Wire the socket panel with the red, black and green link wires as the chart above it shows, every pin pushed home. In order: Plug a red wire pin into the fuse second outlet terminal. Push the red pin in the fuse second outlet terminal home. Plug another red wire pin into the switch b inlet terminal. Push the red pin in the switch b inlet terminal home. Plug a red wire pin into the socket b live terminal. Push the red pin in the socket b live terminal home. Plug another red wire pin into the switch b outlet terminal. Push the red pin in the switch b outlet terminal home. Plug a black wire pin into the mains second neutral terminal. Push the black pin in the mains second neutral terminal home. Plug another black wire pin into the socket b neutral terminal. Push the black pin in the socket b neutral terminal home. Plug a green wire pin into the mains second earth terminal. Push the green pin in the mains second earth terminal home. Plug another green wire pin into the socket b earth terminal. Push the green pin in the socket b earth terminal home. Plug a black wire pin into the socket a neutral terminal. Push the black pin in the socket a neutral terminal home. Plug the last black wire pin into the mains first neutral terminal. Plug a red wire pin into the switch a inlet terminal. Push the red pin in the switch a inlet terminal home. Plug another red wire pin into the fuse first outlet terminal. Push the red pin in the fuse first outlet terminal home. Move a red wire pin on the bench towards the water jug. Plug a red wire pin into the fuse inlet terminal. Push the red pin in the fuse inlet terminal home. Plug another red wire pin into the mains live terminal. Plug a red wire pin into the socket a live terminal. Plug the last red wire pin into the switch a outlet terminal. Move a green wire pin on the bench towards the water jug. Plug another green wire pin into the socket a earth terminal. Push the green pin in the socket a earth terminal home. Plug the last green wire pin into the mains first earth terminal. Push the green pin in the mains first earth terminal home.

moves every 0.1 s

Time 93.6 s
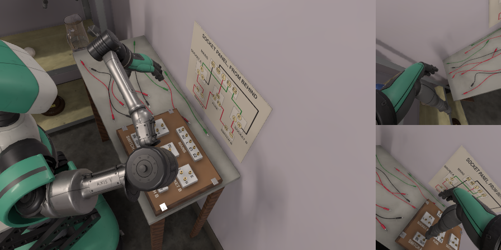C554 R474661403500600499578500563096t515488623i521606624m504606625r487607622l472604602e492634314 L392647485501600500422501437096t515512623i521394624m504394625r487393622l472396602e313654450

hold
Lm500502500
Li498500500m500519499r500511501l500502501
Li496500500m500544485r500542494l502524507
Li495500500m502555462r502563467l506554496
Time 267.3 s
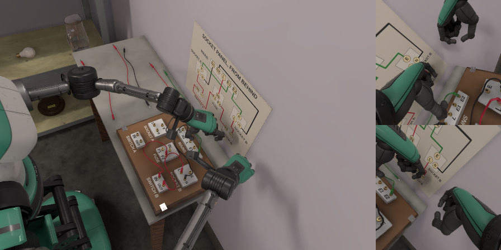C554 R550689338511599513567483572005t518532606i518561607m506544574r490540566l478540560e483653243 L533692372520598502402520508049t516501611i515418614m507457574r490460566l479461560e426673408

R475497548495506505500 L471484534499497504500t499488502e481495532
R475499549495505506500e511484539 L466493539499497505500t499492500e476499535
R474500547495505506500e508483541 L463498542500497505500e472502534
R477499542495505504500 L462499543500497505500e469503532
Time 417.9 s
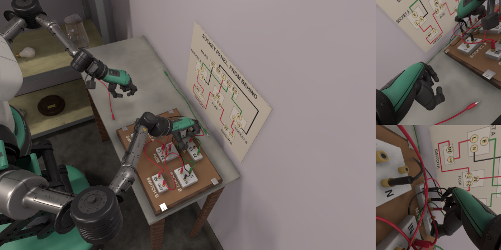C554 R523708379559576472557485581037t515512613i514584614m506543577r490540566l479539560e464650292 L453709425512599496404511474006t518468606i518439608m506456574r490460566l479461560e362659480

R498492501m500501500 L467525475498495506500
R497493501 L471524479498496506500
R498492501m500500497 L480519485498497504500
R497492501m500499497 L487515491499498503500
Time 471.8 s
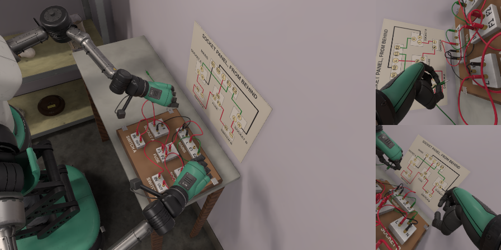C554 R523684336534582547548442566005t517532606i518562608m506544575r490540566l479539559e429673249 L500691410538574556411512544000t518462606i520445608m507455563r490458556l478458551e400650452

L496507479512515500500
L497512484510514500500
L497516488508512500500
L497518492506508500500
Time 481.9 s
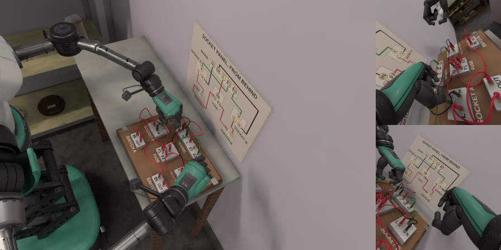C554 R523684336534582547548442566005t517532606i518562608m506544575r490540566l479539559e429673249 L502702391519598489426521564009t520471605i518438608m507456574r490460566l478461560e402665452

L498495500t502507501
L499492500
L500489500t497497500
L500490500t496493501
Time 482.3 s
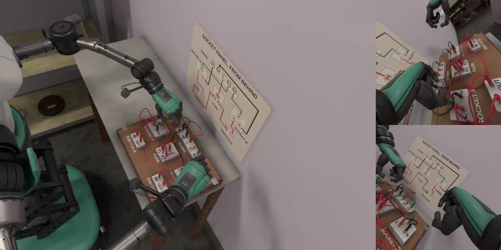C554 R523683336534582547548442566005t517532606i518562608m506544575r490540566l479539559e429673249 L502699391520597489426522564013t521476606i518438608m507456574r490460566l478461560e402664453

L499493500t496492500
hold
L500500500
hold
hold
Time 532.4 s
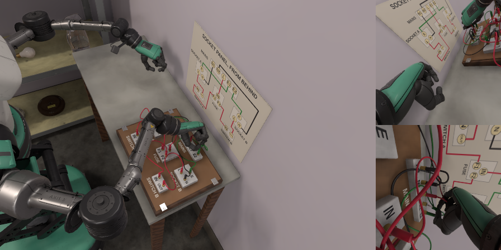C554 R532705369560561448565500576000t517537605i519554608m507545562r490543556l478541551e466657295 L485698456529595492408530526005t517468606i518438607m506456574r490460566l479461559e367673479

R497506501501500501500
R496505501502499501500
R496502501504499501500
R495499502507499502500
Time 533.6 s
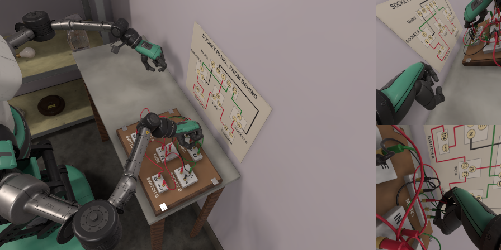C554 R526705372556575466564486576000t517537606i519554608m507545562r490543556l478541551e464658288 L485698456529595492408530526005t517468606i518438607m506456574r490460566l479461559e367673479

R499501501t502508497i502492496m500500501
R499502500t502511494i502489493
R500504500t502512494
R500506499i501488493
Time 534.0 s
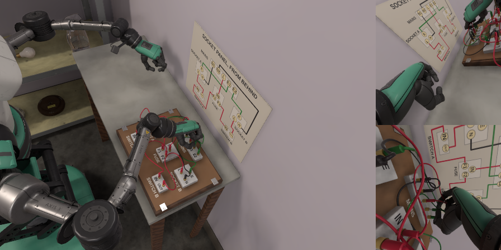C554 R526705372557575467564486576000t517537606i521554608m507545563r490543556l478541551e464659288 L485698456529595492408530526005t517468606i518438607m506456574r490460566l479461559e367673479

R499509499
R499511499
R500510499
R500510499
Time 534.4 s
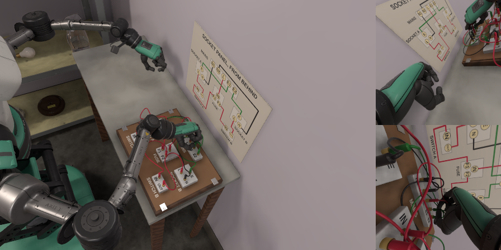C554 R526708372557575467564485576000t516537606i519555609m507545563r490543556l478541551e464660288 L485697456529595492408530526005t517468606i518438607m506456574r490460566l479461559e367673479

R500509499500500501500
hold
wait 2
R500504499
R500503499t503508496i502492494m500499502r500499502l500499501
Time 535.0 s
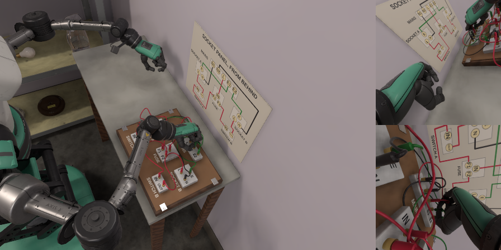C554 R526709372556576467564485576000t516538606i519555609m507545563r490543556l478541551e464660288 L485698456529595492408530526005t517468606i518438607m506456574r490460566l479461559e367673479

R500501499t502500499i500501497m500499504r500498506l500499503e500496501
R500498500501500501500t502495501i500506499m500499506l501497506
R498492502504499504500i499507500m500498509l501498507
R497486503508498507500t501494502i499506501m500499508r500500502l501499505
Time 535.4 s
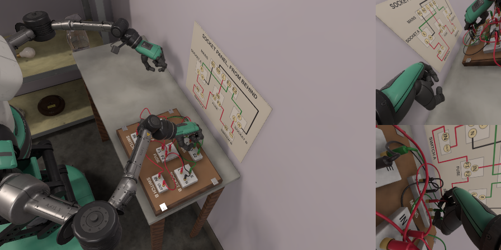C554 R525707373553579470564485576003t518533606i518561608m507543572r490541562l479538558e464659287 L485698456529595492408530526005t517468606i518438607m506456574r490460566l479461559e367673479

R496484504511498509500t500498500i499502500r500500502
R498484505512497511500r500500502
R504487509514497512500m500501500r500500502
R511492511515497513500r500500502
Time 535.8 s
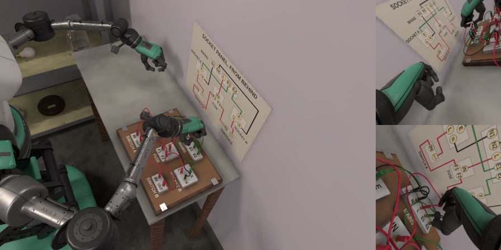C554 R525702376540591488564482575005t518532606i518562608m507543575r490541564l479539559e462658284 L485697456529595492408530526005t517468606i518438607m506456574r490460566l479461559e367673479

R515496513515496513500r500500502
R515498511514496513500
R514500504513497512500
R512502498512497510500
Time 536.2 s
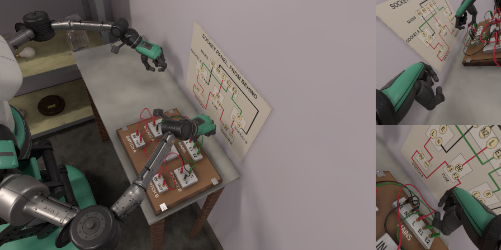C554 R530702381524597505564481575006t518532606i518562608m507544574r490541566l479539559e463659285 L485698456529595492408530526005t517468606i518438607m506456574r490460566l479461559e367673479

R507505496508498506500
R503507497504499503500e498501496
R500510498
R499513498t500500501
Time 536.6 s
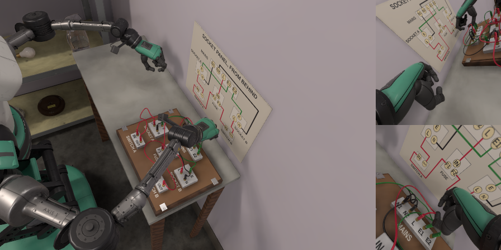C554 R532704380518598513563479574005t517532606i518562608m507544574r490541566l479539559e463660284 L485698456529595492408530526005t517468606i518438607m506456574r490460566l479461559e367673479

R499516499
R499518499
R499521500
R500523500
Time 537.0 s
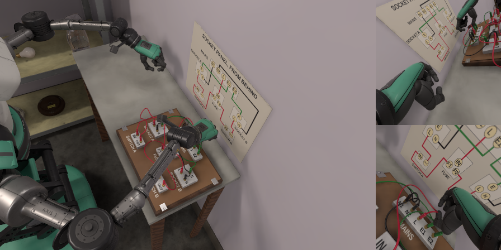C554 R531706380518598513563479575002t516535605i518562608m507544574r490541566l479539559e463661284 L484697456530595492409531526005t517468606i518438607m506456574r490460566l479461559e367673479

R501522499t503496502
Rt503495503
Rt504494503
Rt504494504
Rt505490504i500503500
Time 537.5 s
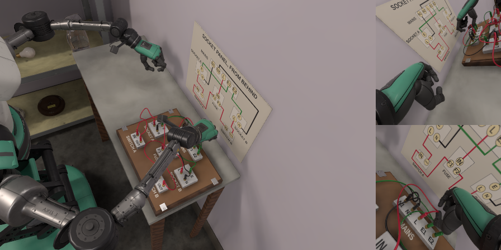C554 R531706380517598512563479575003t516535605i518562608m507544574r490541566l479539559e463661285 L484697456530595492409531526005t517468606i518438607m506456574r490460566l479461559e367673479

R501518499t504483503i499508500
R501517499t504477503i498513500
R500515498t502471504i497516504
R499514496t501474505i498513506
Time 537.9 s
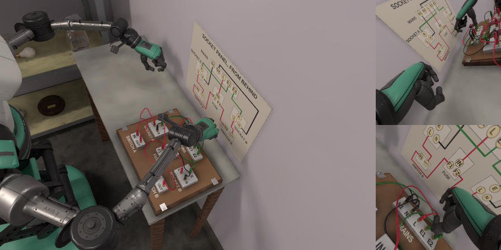C554 R531705381517598512563480575021t516523607i516575609m507544575r490541566l479539559e463661285 L484698456529595492408530526005t517468606i518438607m506456574r490460566l479461559e367673479

R499511496501501499500t502475503
R498509495t502477501
R498506494t502477500
R498503493t501479499
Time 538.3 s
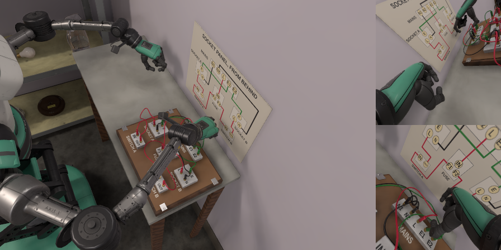C554 R531704381517598512563480575038t518510611i515583614m507544575r490541566l479539559e463661285 L485698456529595492408530526005t517468606i518438607m506456574r490460566l479461559e367673479

R498501494t500481499
R500500495t499483499
R499497495t499483499
R498494494t498483499
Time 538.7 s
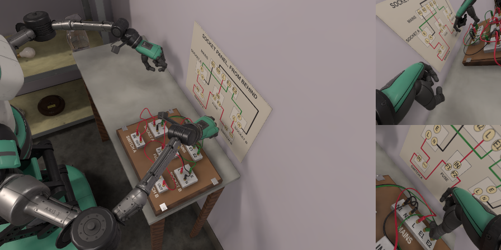C554 R531703381518598513563479574042t517506612i515583614m507544575r490541566l479539559e463661284 L485698456529595492408530526005t517468606i518438607m506456574r490460566l479461559e367673479

R497489493t497485499
R497486492500499500500t498490499
R496477487500497499500t497495498
R494471480500495499500t498498498e491492485
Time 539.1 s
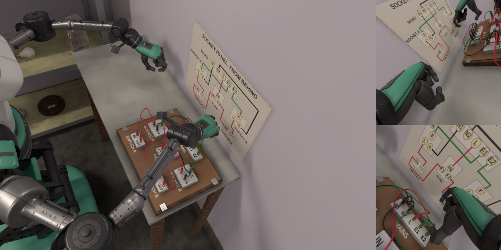C554 R531696377519597514562477576049t514499612i515583614m507544575r490541566l479539559e461660282 L485697456529595492409530527005t517468606i518438607m506456574r490460566l479461559e367673479

R493473472501494499500t500509500
R492476464501493499500t501509501
R490484454501492498500t501509501
R488489448501492498500
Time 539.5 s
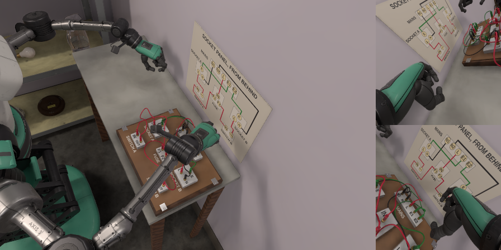C554 R528687364519597517554475580040t515508613i515583614m507544575r490541566l479539559e455659270 L485698456529595492408530526005t517468606i518438607m506456574r490460566l479461559e367673479

R487494445502492499500t500503500
R487495445502491499500
R488496444501491499500
R488496445501492498500
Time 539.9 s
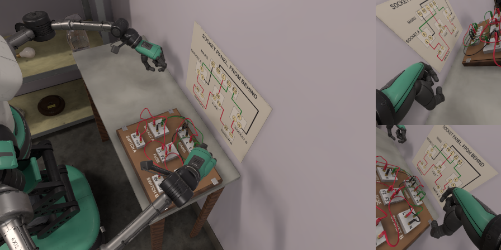C554 R523684338519595523542471586037t515511613i515583614m507544575r490541566l479539559e442663257 L485698456529595492408530526005t517468606i518438607m506456574r490460566l479461559e367673479

R489496449501493498500
R490497456501493499500
R492497467500495500500
R495499479500497500500
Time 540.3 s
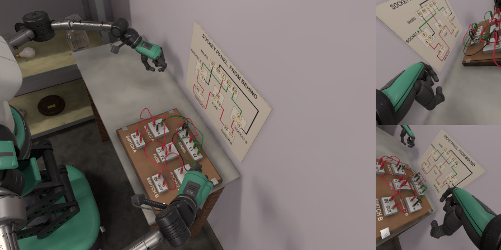C554 R519683322520595526534469589037t515511613i515583614m507544575r490541566l479539559e433665251 L485697456529595492408530526005t517468606i518438607m506456574r490460566l479461559e367673479

R498500490
hold
hold
R500500500
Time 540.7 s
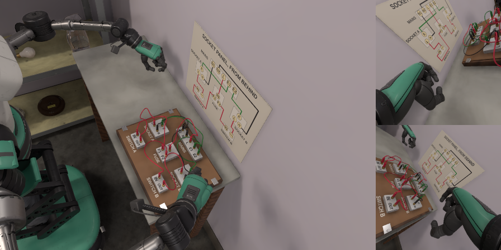C554 R519683320519595526534469589037t515511613i515583614m507544575r490541566l479539559e432665250 L485698456529595492408530526005t517468606i518438607m506456574r490460566l479461559e367673479

hold
hold
hold
hold
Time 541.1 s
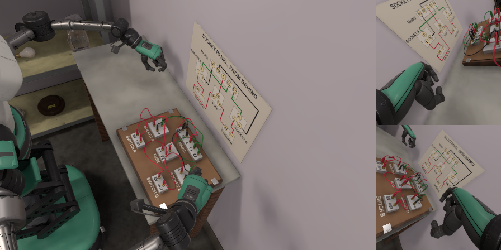C554 R519683320519595526534469589037t515511613i515583614m507544575r490541566l479539559e432665250 L485698456529595492408530526005t517468606i518438607m506456574r490460566l479461559e367673479

hold
hold
hold
hold
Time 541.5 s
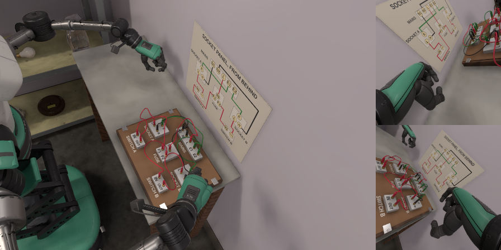C554 R519683320519595526534469589037t515511613i515583614m507544575r490541566l479539559e432665250 L485698456529595492408530526005t517468606i518438607m506456574r490460566l479461559e367673479

done
